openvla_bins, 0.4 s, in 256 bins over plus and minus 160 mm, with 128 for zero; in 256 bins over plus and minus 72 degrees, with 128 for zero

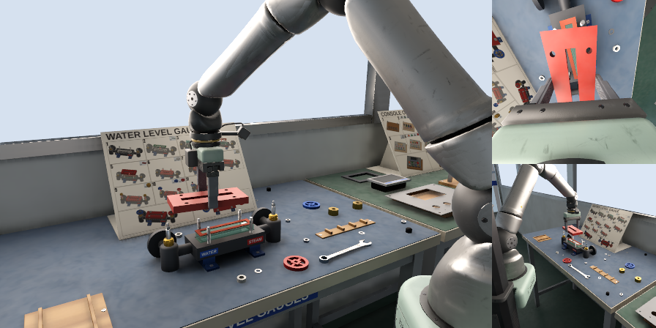R -88 75 811, 0 97 24, 37 22 -90, 78. Camera 1262, 0 -97 -24

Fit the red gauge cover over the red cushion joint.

155 143 138 128 115 125 158
